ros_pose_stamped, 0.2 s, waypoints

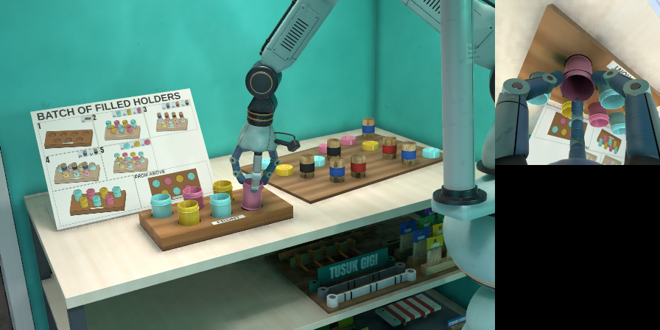R 395 377 97, 14 8 -99, -12 99 7, 41, tips 0 -28 147, 25 15 146, -25 14 146. Base. Camera -816 958 602, 86 -40 -33, -44 -90 -5
pose: {position: {x: 0.3949, y: 0.3772, z: 0.0969}, orientation: {x: -0.057, y: 0.995, z: 0.038, w: 0.071}}
gripper: {position: 0.0413}
thumb: {thumb_x: 0.0000, thumb_y: -0.0283, thumb_z: 0.1466}
index: {index_x: 0.0246, index_y: 0.0146, index_z: 0.1463}
middle: {middle_x: -0.0252, middle_y: 0.0143, middle_z: 0.1464}
base: {forward: 0.0000, left: 0.0000, turn_left: 0.000}

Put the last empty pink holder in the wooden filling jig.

pose: {position: {x: 0.3939, y: 0.3762, z: 0.0929}, orientation: {x: -0.057, y: 0.995, z: 0.039, w: 0.071}}
gripper: {position: 0.0262}
thumb: {thumb_x: 0.0000, thumb_y: -0.0170, thumb_z: 0.1429}
index: {index_x: 0.0116, index_y: 0.0057, index_z: 0.1413}
middle: {middle_x: -0.0121, middle_y: 0.0045, middle_z: 0.1404}
base: {forward: -0.0002, left: -0.0001, turn_left: 0.000}
